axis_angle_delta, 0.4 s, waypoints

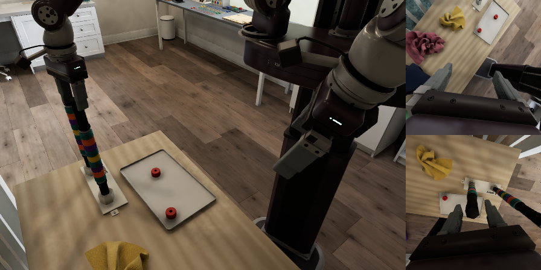R 474 -512 405, 4 -3 -100, 8 -100 3, 52. L 421 59 502, -5 -40 -92, -98 -16 12, 94. Base. Camera 766 145 763, -64 -49 -60, -61 79 0

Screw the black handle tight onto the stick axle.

right position: -4.5 3.5 4.1; rotation: -0.61 -0.79 -0.03 11.8
left position: -0.1 0.1 0.0; rotation: -0.64 -0.76 0.07 0.1
base: 0.0 0.0 0.0
